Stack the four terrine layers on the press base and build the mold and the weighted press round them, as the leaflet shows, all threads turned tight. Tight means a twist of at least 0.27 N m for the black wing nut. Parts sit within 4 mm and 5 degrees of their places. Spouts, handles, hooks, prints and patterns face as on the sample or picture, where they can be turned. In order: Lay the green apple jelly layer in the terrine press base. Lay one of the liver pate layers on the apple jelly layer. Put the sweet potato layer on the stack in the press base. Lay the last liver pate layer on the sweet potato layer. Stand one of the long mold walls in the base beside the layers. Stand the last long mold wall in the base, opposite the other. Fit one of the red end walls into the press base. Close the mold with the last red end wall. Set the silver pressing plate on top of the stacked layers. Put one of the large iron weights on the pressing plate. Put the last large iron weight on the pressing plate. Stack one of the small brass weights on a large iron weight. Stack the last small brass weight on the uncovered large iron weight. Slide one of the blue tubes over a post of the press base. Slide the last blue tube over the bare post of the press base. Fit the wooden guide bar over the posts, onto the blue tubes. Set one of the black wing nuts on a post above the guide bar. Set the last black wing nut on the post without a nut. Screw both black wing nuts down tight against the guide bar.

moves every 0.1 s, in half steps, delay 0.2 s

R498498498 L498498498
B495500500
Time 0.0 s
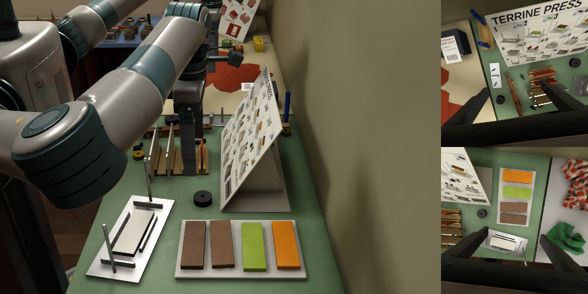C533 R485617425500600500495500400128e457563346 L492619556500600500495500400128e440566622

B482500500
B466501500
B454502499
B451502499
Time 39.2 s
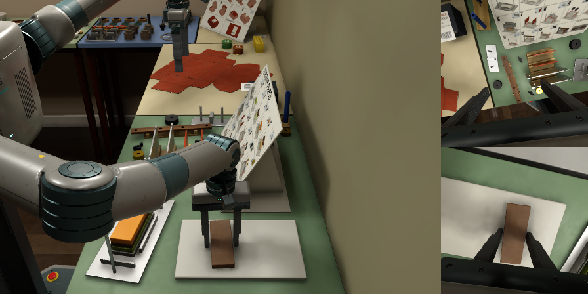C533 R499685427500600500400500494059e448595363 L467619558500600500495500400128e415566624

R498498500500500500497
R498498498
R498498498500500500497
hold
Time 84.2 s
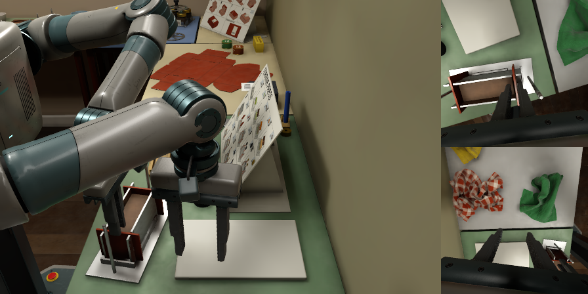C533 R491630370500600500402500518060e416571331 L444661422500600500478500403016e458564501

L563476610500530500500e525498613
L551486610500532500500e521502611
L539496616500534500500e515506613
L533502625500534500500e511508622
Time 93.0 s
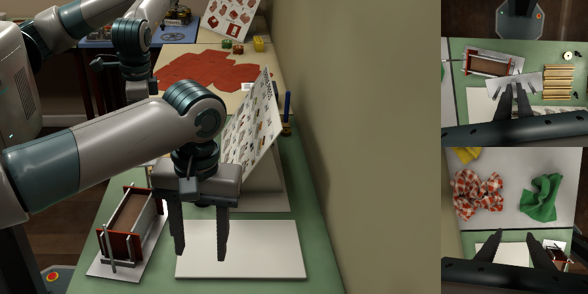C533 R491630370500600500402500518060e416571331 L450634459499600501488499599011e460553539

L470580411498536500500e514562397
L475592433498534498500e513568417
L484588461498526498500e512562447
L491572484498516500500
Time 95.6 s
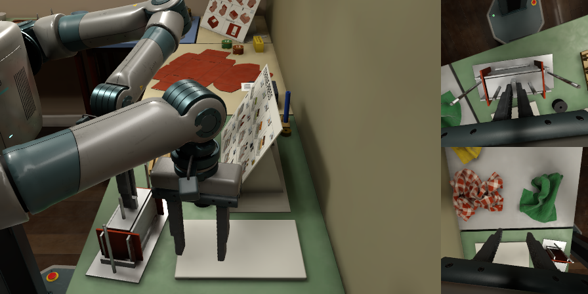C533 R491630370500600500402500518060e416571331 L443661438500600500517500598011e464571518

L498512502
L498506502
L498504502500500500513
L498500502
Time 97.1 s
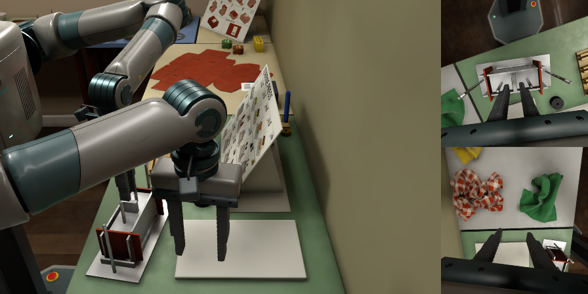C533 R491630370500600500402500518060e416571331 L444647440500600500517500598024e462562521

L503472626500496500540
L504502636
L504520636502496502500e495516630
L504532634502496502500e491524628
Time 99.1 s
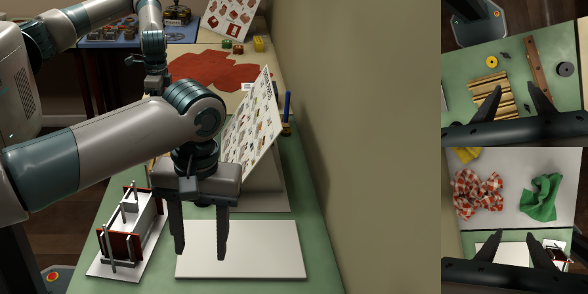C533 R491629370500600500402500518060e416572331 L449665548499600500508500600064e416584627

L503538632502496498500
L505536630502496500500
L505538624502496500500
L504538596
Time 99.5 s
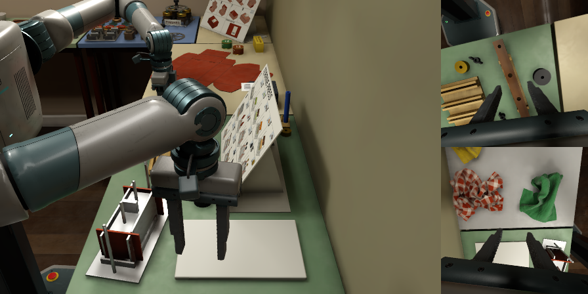C533 R491629370500600500402500518060e416571331 L450672570500600499506501600064e395590637

L501538562
L499526528
L498512510
hold
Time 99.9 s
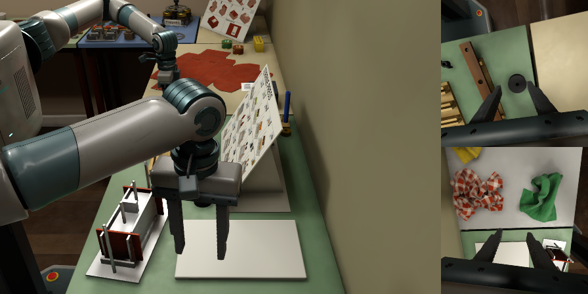C533 R491629370500600500402500518060e416571331 L450680586500600500505500600064e387593640

hold
hold
hold
hold
L500498496
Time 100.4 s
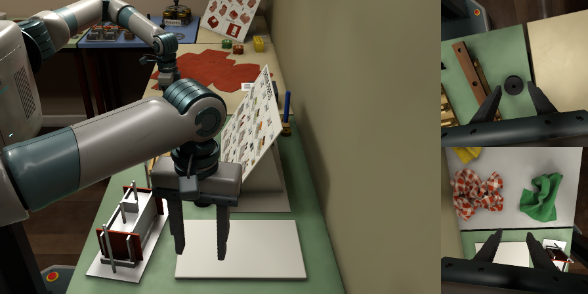C533 R491629370500600500402500518060e416571331 L450680587500600500505500600064e387593640

hold
hold
L498498498
hold
hold
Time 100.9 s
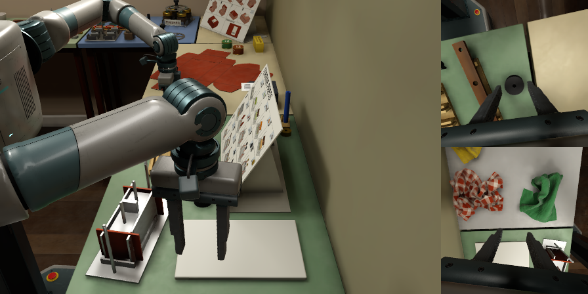C533 R491629370500600500402500518060e416571331 L450680586500600500505500600064e387593640

L498514500
L498526500
L498530500
L498520500
hold
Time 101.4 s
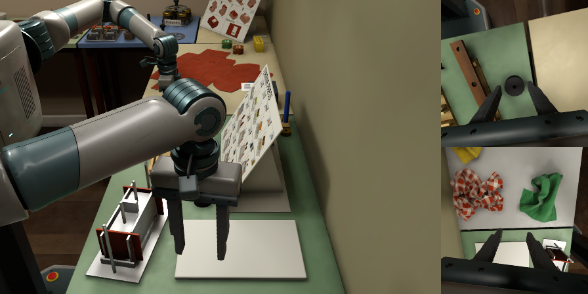C533 R491629370500600500402500518060e416571331 L450684586500600500505500600064e388594639

L496502498
hold
L496500500500500500477
hold
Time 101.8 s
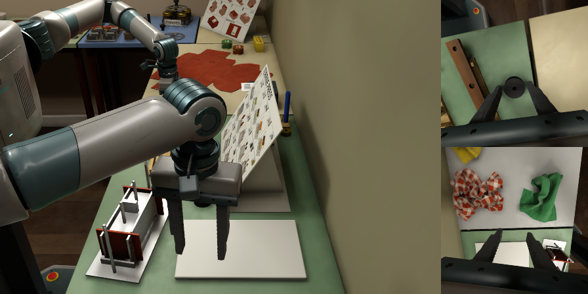C533 R491629370500600500402500518060e416571331 L450685586500600500505500600064e388594639

hold
hold
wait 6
L498478500
L498456492500498500500
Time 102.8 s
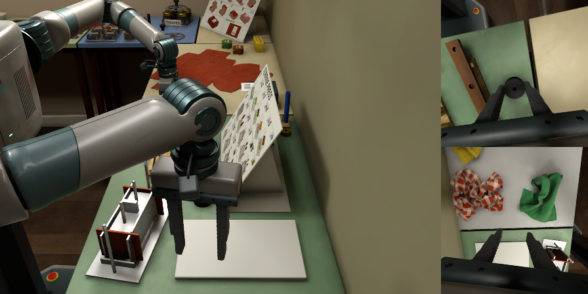C533 R491629370500600500402500518060e416571331 L450685586500600500505500600051e388594639

L498438460500492500500
L495434422500486500500e549474484
L493440390500480500500e581468473
L495446374500476500500
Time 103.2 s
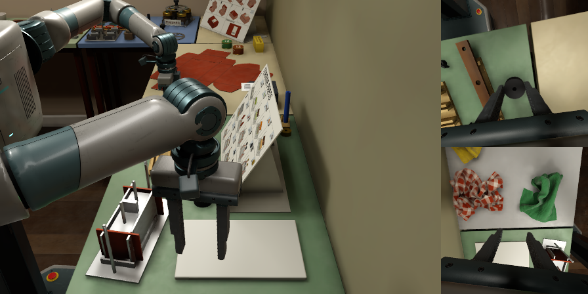C533 R491629370500600500402500518060e416571331 L450676579500600500500500600051e390592639

L495452368500474500500
L492454366500474500500
L490456366500476500500
L490456366498476500500e623458419
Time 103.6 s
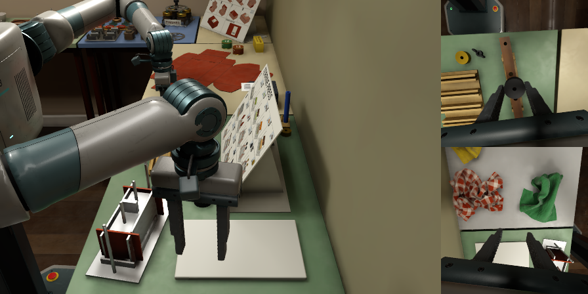C533 R491629370500600500402500518060e416572331 L449668556500600501485499599051e408586631

L492456366498474500500e620454411
L492454366498474500500e616452401
L492454366500474500500e614454389
L492454366500474500500e605454384
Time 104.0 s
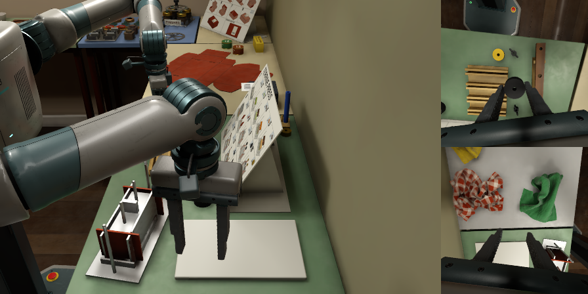C533 R491629370500600500402500518060e416571331 L448662536500600500472499596051e429578617

L493454368498474500500e593454378
L491456368498474500500e583452372
L491456368498476500500
L493456368500476498500
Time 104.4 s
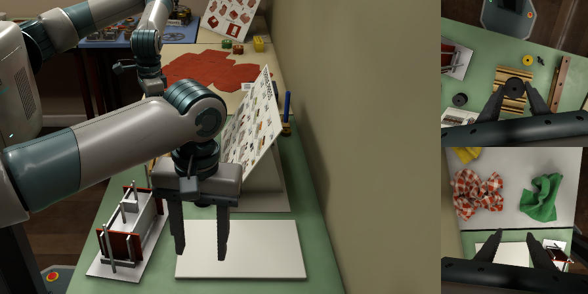C533 R491630370500600500402500518060e416572331 L447654513500600501457499590051e446570596

L493456368500476500500
L493456368498474500500e544460364
L493454368498474500500e535462366
L493454370498474498500e525460367
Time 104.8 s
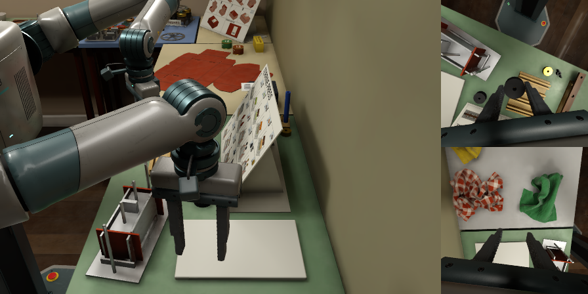C533 R491630370500600500402500518060e416571331 L447647490499600501445499583051e456562572

L491462370498474498500e519470369
L491470370498474500500e513476369
L493488370498476500500e509488368
L493504376498478500500e507502374
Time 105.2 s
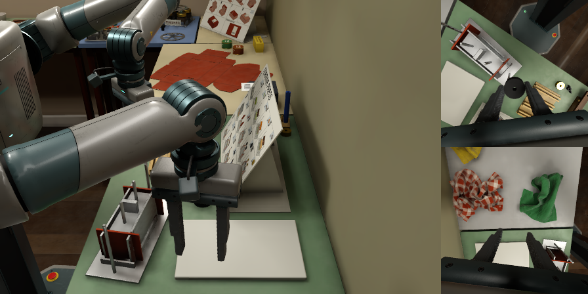C533 R491630370500600500402500518060e416571331 L445641467500600501432499573051e460556549

L494520404498482498500e506514398
L495528438498488498500e505520432
L497522472e505518466
Le504512488
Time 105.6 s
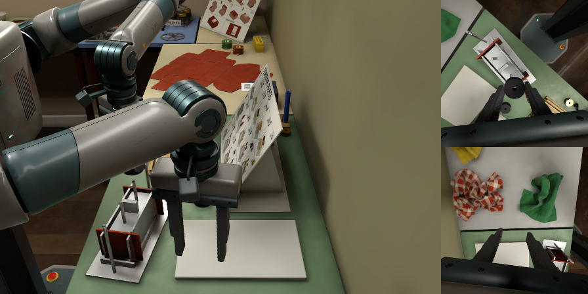C533 R491630369500600500402500518060e416571331 L445643449500600501424499565051e461556530

L498502502
L498498504500500500500
hold
hold
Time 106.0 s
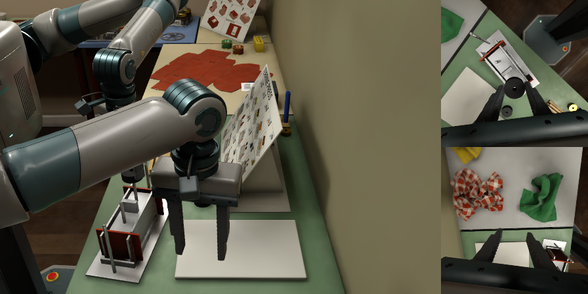C533 R491629370500600500402500518060e416571331 L445645448500600500424500565051e461558529

L498500502
L498506504
L496516504
L496524504
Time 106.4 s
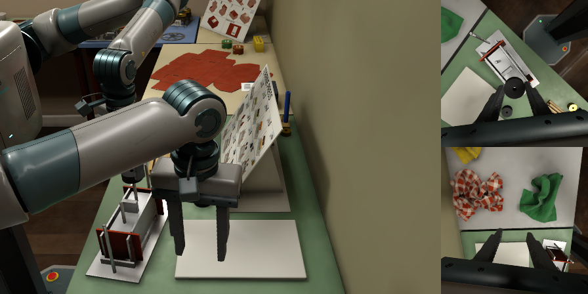C533 R491630370500600500402500518060e416571331 L445646448500600500424500565051e461558528

L498520502
L498510502
hold
hold
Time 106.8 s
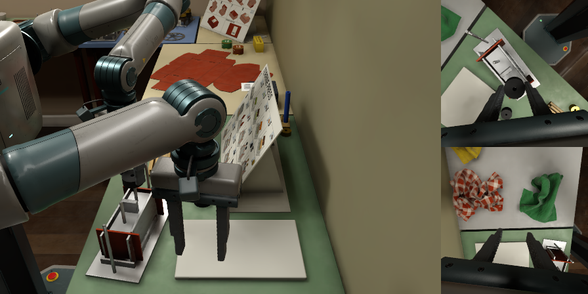C533 R491630370500600500402500518060e416571331 L445650448500600500424500565051e462560528

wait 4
L498496504
hold
hold
hold
L498496502
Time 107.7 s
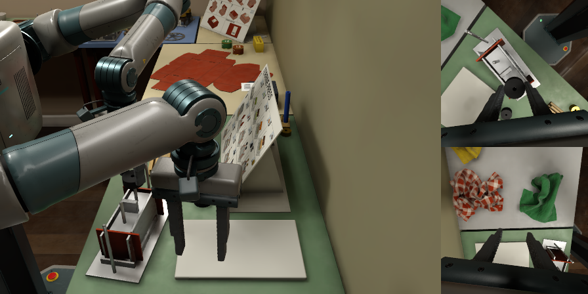C533 R491630370500600500402500518060e416571331 L445650448500600500424500565051e462560528

hold
L498504502
L498518502
L498538502
L498556502e510536490
L498560502e509538488
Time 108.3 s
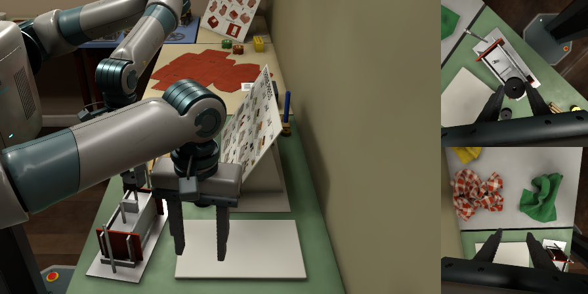C533 R491630370500600500402500518060e416571331 L445653448500600500424500565051e463562528

L498554504e508534490
L496538502e506526492
L496522504
L496510502
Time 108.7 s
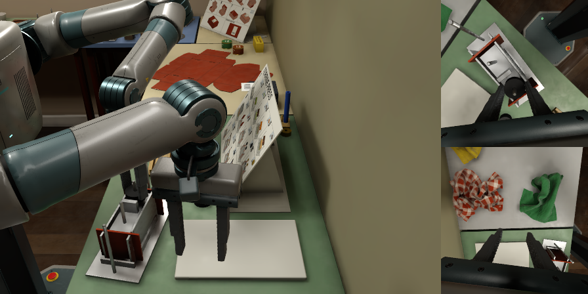C533 R491630370500600500402500518060e416571331 L445663448500600500424500565051e464568526

hold
L498502502500500500510
hold
L498498502
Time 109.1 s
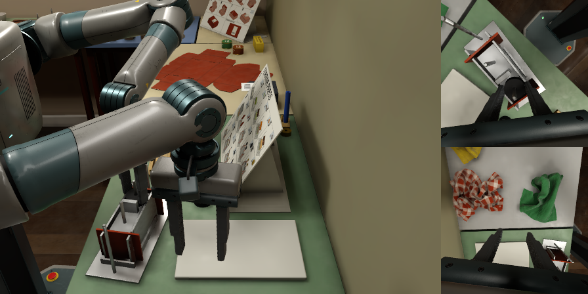C533 R491630370500600500402500518060e416571331 L445664448500600500424500565061e464569526

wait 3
L502478506
L512458511500502500500
L541440526500504500500
L570436543500506500500
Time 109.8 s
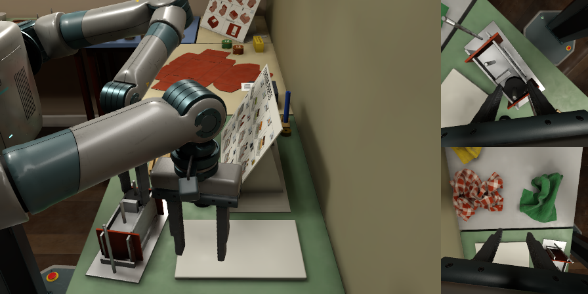C533 R491630370500600500402500518060e416571331 L446662449500600500424500565061e464567527

L596446558500508500500e497484576
L607462566500510500504
L609498566500510500500
L603532564500510500500
